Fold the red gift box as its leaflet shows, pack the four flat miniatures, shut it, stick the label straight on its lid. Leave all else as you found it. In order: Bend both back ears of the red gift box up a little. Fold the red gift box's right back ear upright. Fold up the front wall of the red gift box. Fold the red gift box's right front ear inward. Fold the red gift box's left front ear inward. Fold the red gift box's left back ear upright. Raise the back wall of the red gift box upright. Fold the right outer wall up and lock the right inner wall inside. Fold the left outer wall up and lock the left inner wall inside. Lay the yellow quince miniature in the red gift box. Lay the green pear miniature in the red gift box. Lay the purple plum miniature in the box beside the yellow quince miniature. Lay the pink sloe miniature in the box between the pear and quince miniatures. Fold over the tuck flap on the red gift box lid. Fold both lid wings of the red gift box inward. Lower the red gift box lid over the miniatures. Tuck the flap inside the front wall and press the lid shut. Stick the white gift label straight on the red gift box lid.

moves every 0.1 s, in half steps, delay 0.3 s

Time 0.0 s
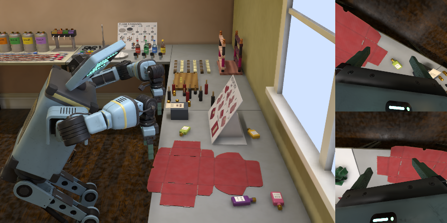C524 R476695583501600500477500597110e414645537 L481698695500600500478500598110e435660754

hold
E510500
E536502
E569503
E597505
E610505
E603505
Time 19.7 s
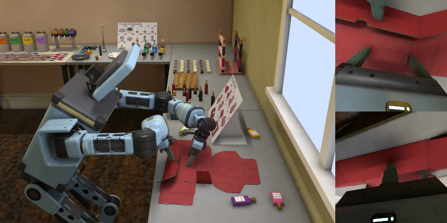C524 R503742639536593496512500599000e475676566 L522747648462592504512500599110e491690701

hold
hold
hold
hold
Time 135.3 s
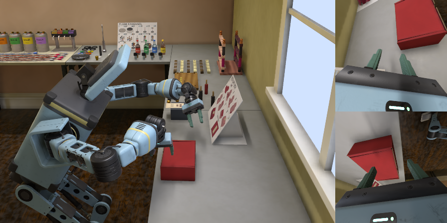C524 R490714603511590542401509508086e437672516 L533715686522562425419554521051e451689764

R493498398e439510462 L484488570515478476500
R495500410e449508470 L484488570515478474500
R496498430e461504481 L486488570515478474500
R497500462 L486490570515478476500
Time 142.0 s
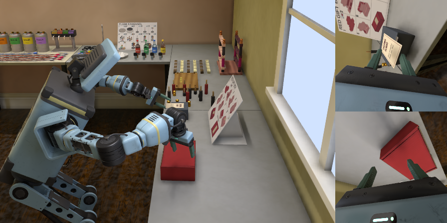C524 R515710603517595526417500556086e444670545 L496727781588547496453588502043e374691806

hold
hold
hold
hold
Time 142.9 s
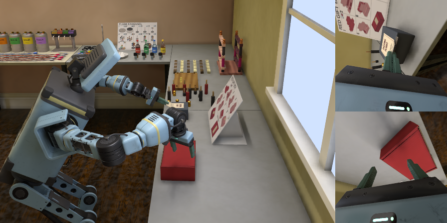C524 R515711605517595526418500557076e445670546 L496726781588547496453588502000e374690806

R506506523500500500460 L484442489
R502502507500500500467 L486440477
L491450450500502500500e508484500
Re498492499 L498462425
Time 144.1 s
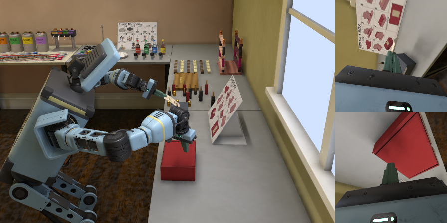C524 R518713613517595526417500556000e449670552 L493700744588547496453588503000e389686802

L507484392
L506492391
L506498391498502499500
L506502391
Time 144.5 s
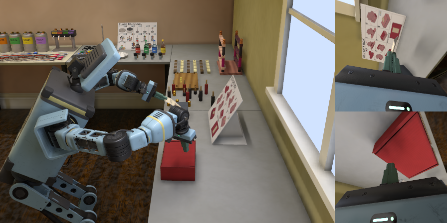C524 R518713613517595526417500556000e449670552 L495695717589546495454589503000e413684788

L506510391e569496411
L506516391501500498500
L506520391
L505526393
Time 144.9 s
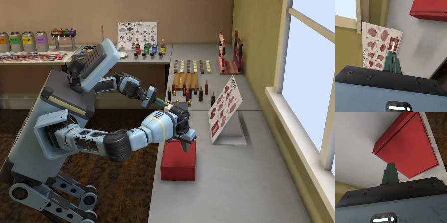C524 R518713613517595525417500556000e449670552 L496695696589546494455589503000e426684775

L504530395
L504530395e528506406
L504530395e522480406
L505532393501502498500e516460405
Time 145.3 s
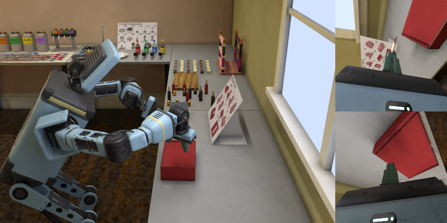C524 R518713613517595525417500556000e449670552 L497701669589545494455589503000e440686749

L505532393e509462401
L504530397e501476399
L504524412e496494410
L503520430
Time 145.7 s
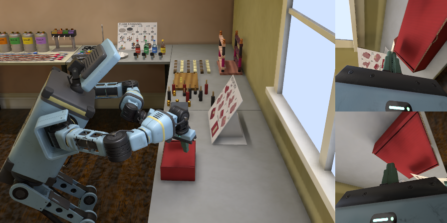C524 R518713613517595526417500556000e449670552 L498707649590544494456590504000e443682732

L501512461
L501504490498502499500
hold
L499500502
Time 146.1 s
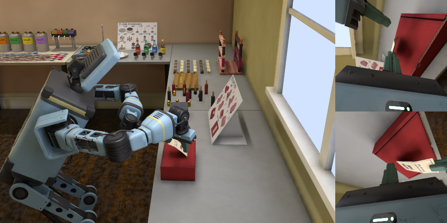C524 R518713613517595526417499556000e449670552 L499712631590544494456590504000e442680711

hold
hold
L502518499
R501502504 L505534497500498500500
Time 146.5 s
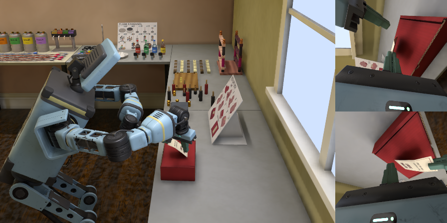C524 R518713613517595526417500556000e449670552 L499712631590544493456590503000e442680711

R505514528 L502534499
R508528554 L501528498
R508540569 L500528500
R507544564 L500526500
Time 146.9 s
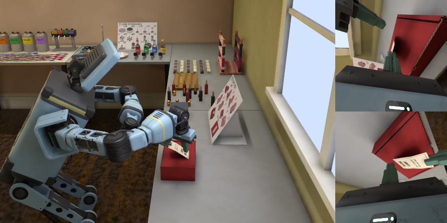C524 R518713614517595526418500557000e449670552 L500717631590544494456590503000e442682710

R501546540 L500516500
R498544514e506512508
R498534501
R499522502501500498500
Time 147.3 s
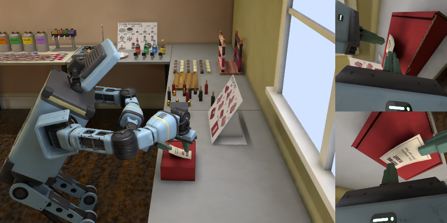C524 R520722628517595525417500556000e454673560 L499722630590544494456590503000e442686710

R500514500
hold
hold
hold
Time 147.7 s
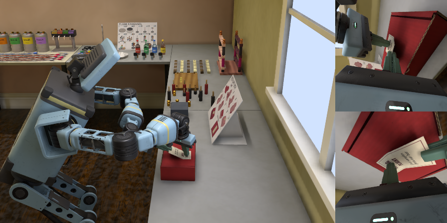C524 R519727628518595526418500557000e455675561 L499723630590544494456590503000e442686710

L498500499500500500514
hold
hold
hold
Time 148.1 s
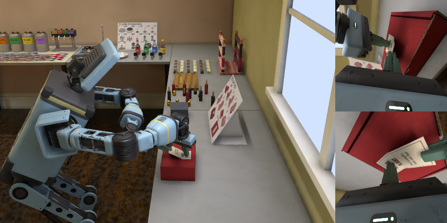C524 R519728628518595526418500557000e455675561 L499723630590544494456590503000e442686710

hold
hold
L491494502e501488502
L472484503e502476507
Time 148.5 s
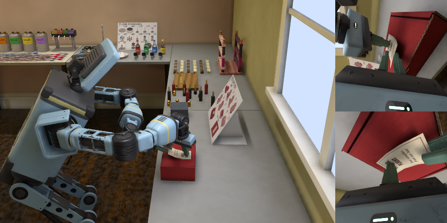C524 R519728628518595526418501557000e455675561 L499723630590544494456590503014e442686709

L459480507500500500526e502476507
L457478513e502482515
R494500500 L468480533
R481480501 L483486560e505470555
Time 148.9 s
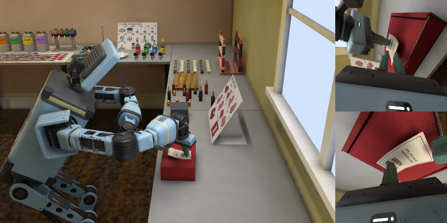C524 R519728628518595526418501557000e455676561 L495720631590544494457590503015e442684710

R464474502 L490488580e503456571
R449490504 L491488591e499466585
R456514502 L493490585e495480584
R477528502 L496494572
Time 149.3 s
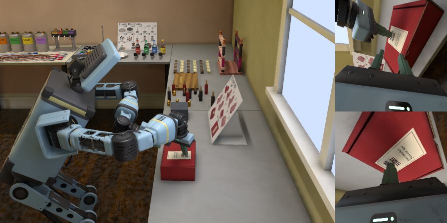C524 R515725629518595525418500557000e454674558 L488716643590544494457590503040e443676722

R496524501 L500494546
R500514500 L499498518
R498500499
R494482500
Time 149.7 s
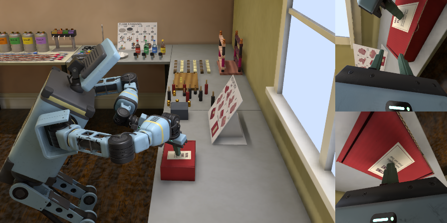C524 R509728629518595525418501557000e452675555 L487714659590544494456590503040e442673737

R479470502
R455478504e488482482
R453498504
R468518502 L500500500
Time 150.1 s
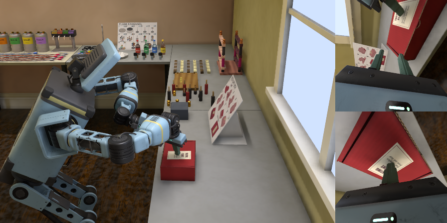C524 R507725630517595525418500557000e451674554 L487714659590544494456590503040e442673737

R485526500
R496526499
R500518500
R500510500
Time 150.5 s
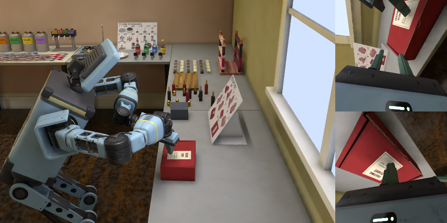C524 R500726630518595525418500557000e449673552 L487714659590544494456590503040e442673737

hold
hold
hold
R498482499 L503494526
R498452493499500502540 L505488555
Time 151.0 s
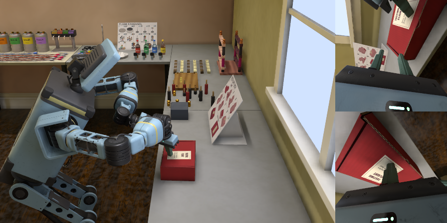C524 R500728630518595526418501557000e449674551 L487714659590544494456590503040e442673737

R497430474500500500540 L506482574
R491428452500500500540e470472467 L506482581e473480580
R487430436500500500540 L505484570
R486436432500500500528 L505488555
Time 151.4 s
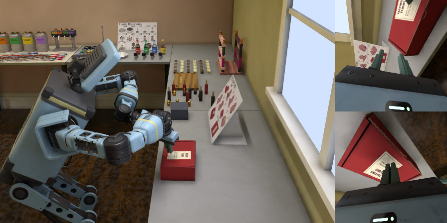C524 R499719627518595525418500557017e447672549 L488712669590544494456590503040e439671748

R488450440 L503494532
R492460454
R495478474
hold
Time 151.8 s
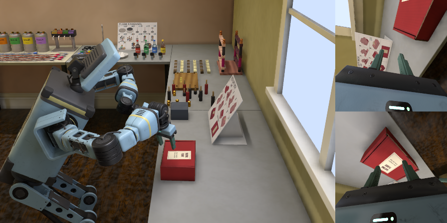C524 R496707615518595526418500557060e441668542 L489709681590544494456590503040e435669759

hold
hold
hold
hold
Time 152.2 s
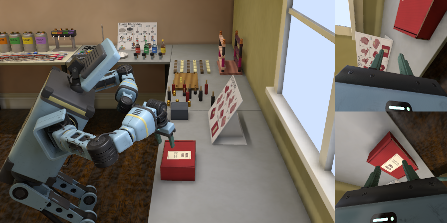C524 R495703610518595526417500557060e437668539 L489709681590544494456590503040e434669760

hold
hold
hold
hold
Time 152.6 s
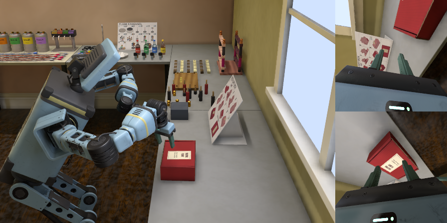C524 R495703610518595526418500557060e437668539 L489709681590544494456590503040e434669760

hold
hold
hold
